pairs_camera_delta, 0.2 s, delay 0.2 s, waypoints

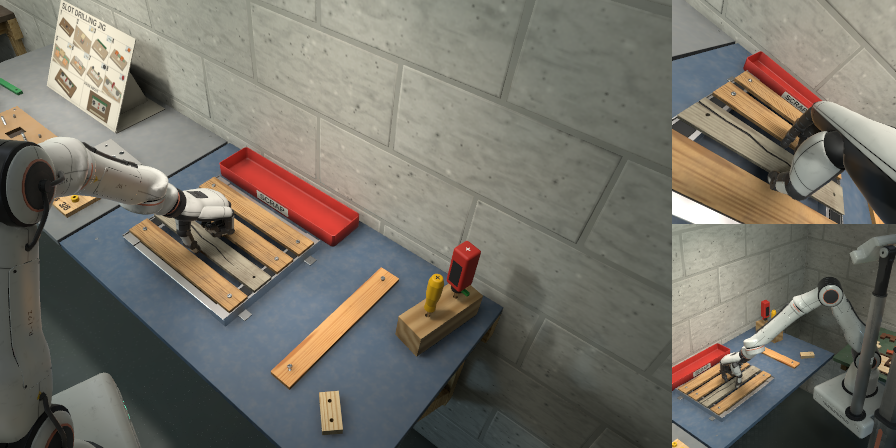R -315 36 1310, -2 71 70, 65 -52 55, 31, tips 22 30 176, 22 103 178, 9 62 105, -14 57 94, -30 55 85. Base. Camera 1875, 2 -71 -71

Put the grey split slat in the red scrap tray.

position x=+0 y=+13 z=+12 rotation rx=+0.1 ry=+0.3 rz=+0.1 grip=-1 thumb thumb_x=+0 thumb_y=+0 thumb_z=+0 index index_x=+0 index_y=+0 index_z=+0 middle middle_x=+0 middle_y=+0 middle_z=+0 ring ring_x=+0 ring_y=+0 ring_z=+1 little little_x=+1 little_y=+0 little_z=+0 | base forward=+0 left=+0 turn_left=+0.0
